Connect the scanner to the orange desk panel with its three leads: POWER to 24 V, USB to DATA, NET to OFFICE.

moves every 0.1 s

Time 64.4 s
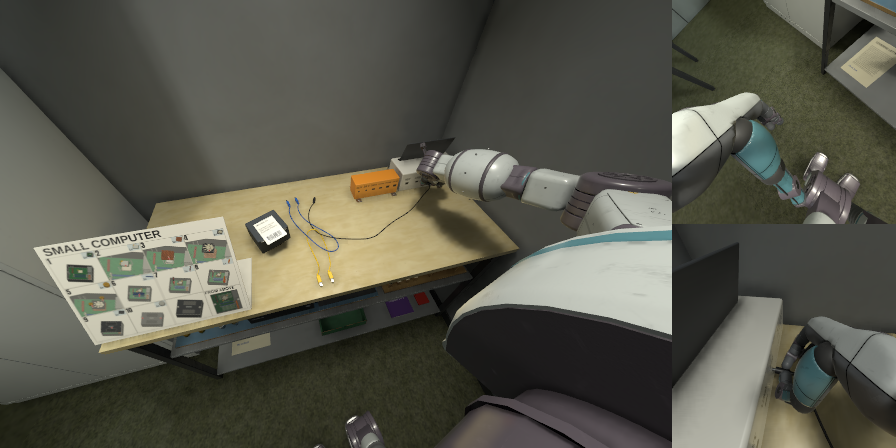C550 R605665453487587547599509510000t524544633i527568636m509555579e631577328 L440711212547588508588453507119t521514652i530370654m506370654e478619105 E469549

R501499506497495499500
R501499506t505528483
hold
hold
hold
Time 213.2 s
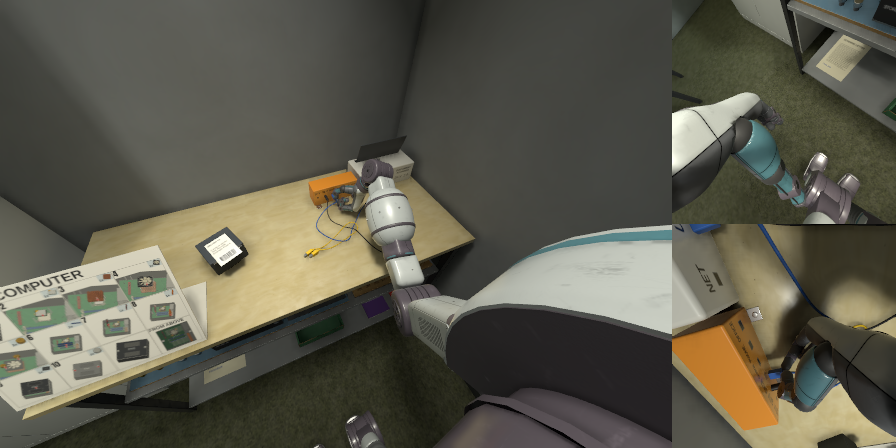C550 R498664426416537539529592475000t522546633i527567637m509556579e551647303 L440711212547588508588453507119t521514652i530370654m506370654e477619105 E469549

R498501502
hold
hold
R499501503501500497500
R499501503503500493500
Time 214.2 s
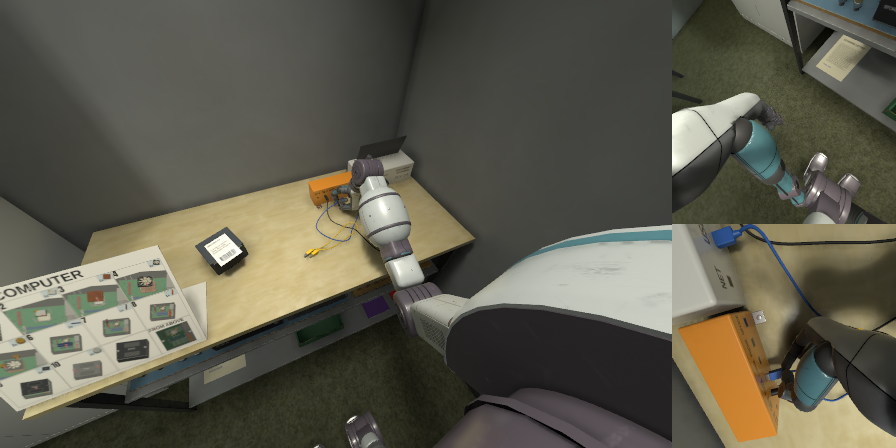C550 R498665426424550542546587481000t522547632i527568638m509556579e553647304 L440711212547588508588453507119t521514652i530370654m506370654e477619105 E469549

hold
hold
hold
R497501504t504514494i503483490
Rt505515493i504482489
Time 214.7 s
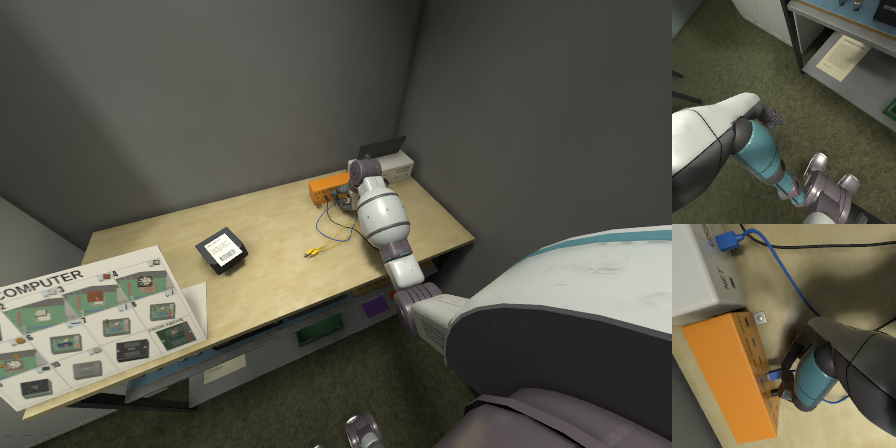C550 R498665427425551543548586482000t522548632i528569638m509556579e553647304 L440711212547588508588453507119t521514652i530370654m506370654e477619105 E469549

R496500504
R495499505i503481487
hold
R495500506t502510496
hold
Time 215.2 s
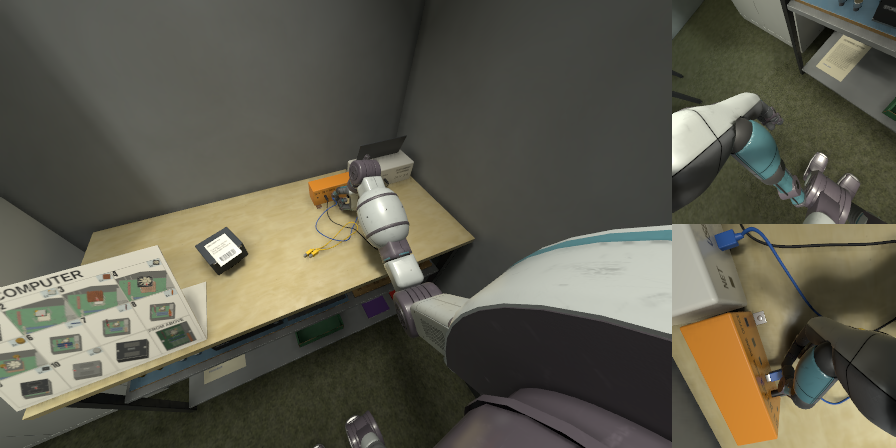C550 R498666427425551543548586482000t524554629i527569638m509556579e553647304 L440711212547588508588453506119t521514652i530370654m506370654e477619105 E469549

hold
R495498505
R495497505500499500500
R495497506
R495496506e501496507
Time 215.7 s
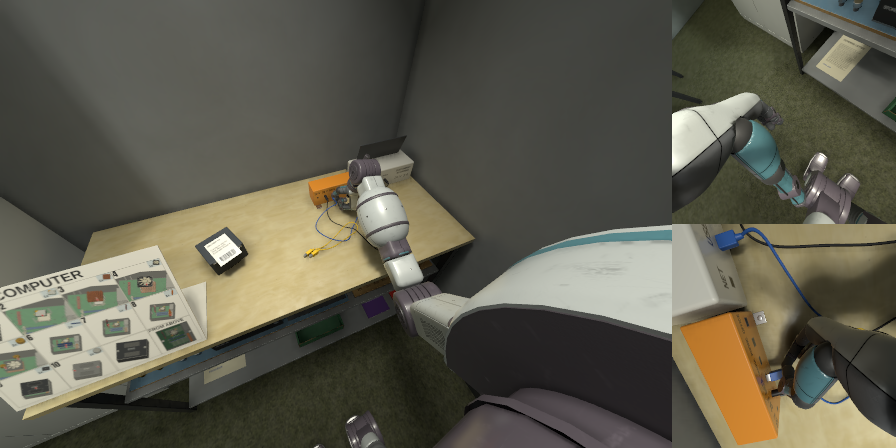C550 R498666427425551543548586481000t524554629i527569638m509556579e553647304 L439711212547588508588453506119t521514652i530370654m506370654e477619105 E469549

hold
R494496506
Rt502508497
hold
hold
R495498507
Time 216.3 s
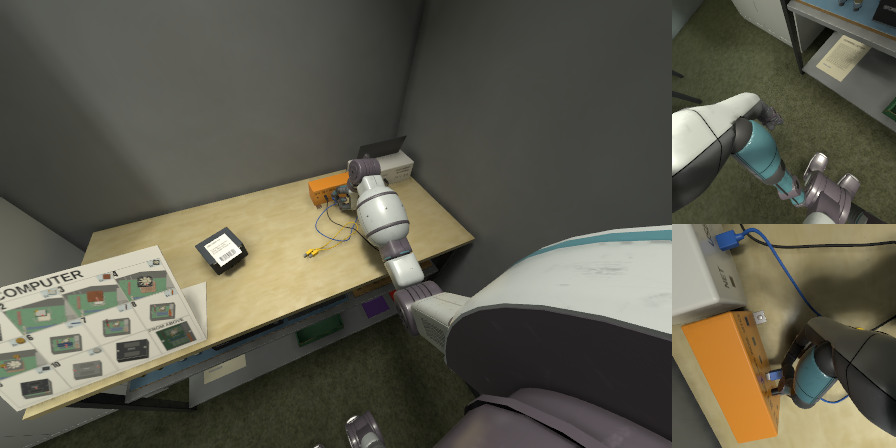C550 R498665427425551543548586481000t524554629i527569638m509556579e553647305 L439711212547588508588453506119t521514652i530370654m506370654e477619105 E469549

R495497508
hold
R495497509
R495496509
hold
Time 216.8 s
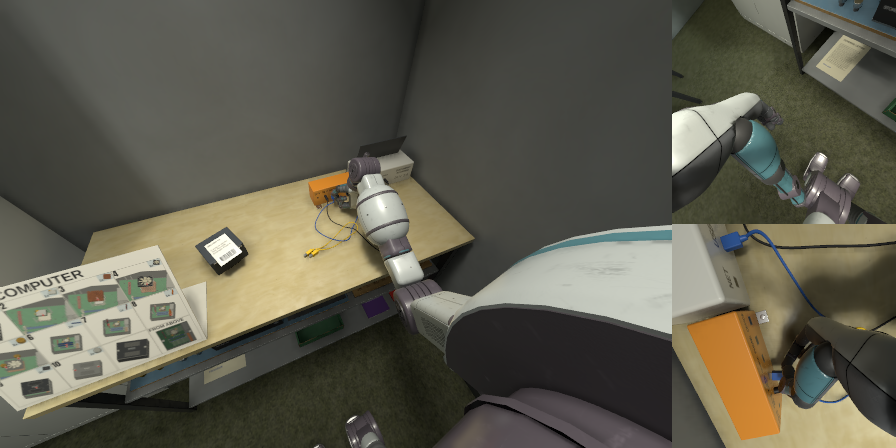C550 R498664428425551543548586482000t524554629i527569638m509556579e553646306 L439711212547588508588453506119t521514652i530370654m506370654e477619105 E469549

hold
R498503501i503485490
hold
hold
hold
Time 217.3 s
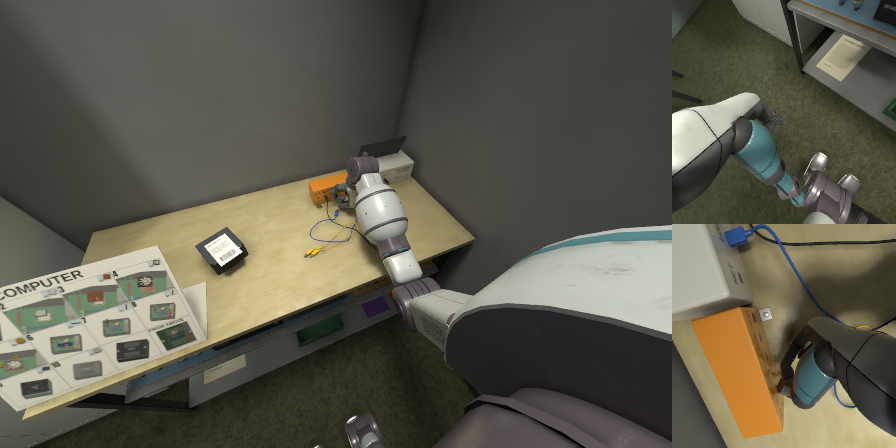C550 R496664429425551542548586482000t525553630i529566637m509556579e552646306 L440711212547588508588453507119t521514652i530370654m506370654e477619105 E469549

R502495496502501496500
R504491491503502492500t501503498i501491492m500499503
R504491485505502488500t500493501i499503496m500500507
R502496481506502485500t499485503i498512498m500497511
R500499478507503483500t500485504i498513500m500499510
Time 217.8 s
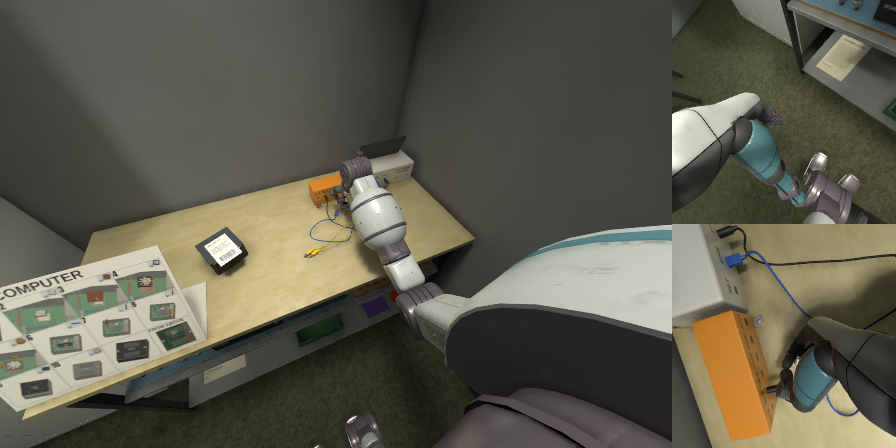C550 R498662423436560549562577487000t524544632i528573634m509554587e555647303 L440711212547588508588453507119t521514652i530370654m506370654e477619105 E469549

R499500477507504483500t500490502m500500507
R498501476506504483500m500501504e507505489
R497501475505504483500i499501500e506504492
R497501474505504482500e502503493
R497500474505504483500e492506489
